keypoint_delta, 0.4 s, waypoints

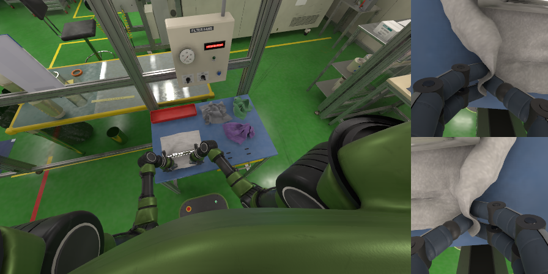R -51 921 292, 0 100 0, 97 0 23, 0, tips 0 -13 143, 12 -2 143, -12 -4 143. L -231 921 249, 0 100 0, 97 0 23, 0, tips 0 11 145, 12 0 146, -12 1 144. Base. Camera 1753, 0 88 47, 100 0 0

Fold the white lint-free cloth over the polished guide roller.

R496479519500501501500501501t500528483i500481488m500482488 L494479520501500500501500500t500468480i500523485m500519488 B500500500
